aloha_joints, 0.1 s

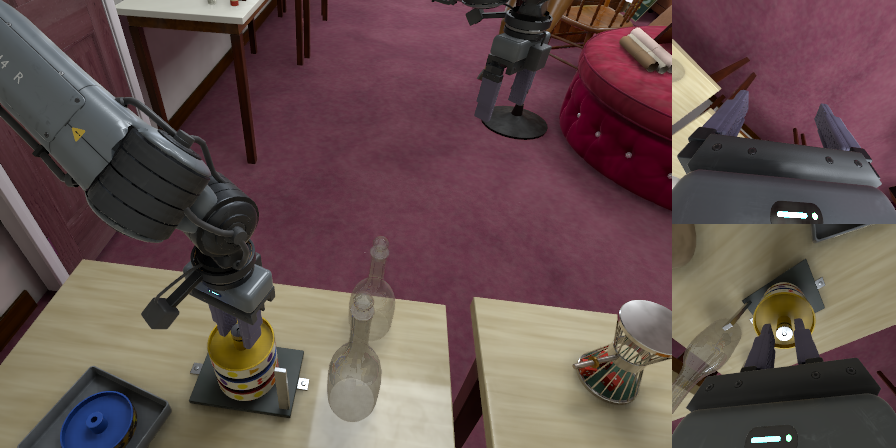R joints 38 20 -57 49 -59 -40 -21, 490 -211 132, 0 -1 -100, -92 -40 0, 30. L joints 7 3 13 93 6 -100 -20, 461 362 273, 0 0 -100, 0 100 0, 94. Torso joints 582. Base. Camera 811 -326 627, -55 48 -68, 64 77 3
[0.124, 0.050, 0.231, 1.615, 0.112, -1.748, -0.346, 1.00, 0.661, 0.355, -0.990, 0.862, -1.029, -0.690, -0.361, 0.32, 0.582, 0.000, 0.000, 0.000]

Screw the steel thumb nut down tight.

[0.123, 0.050, 0.231, 1.615, 0.112, -1.748, -0.346, 1.00, 0.677, 0.365, -1.035, 0.869, -1.029, -0.659, -0.474, 0.14, 0.582, 0.000, 0.000, 0.000]
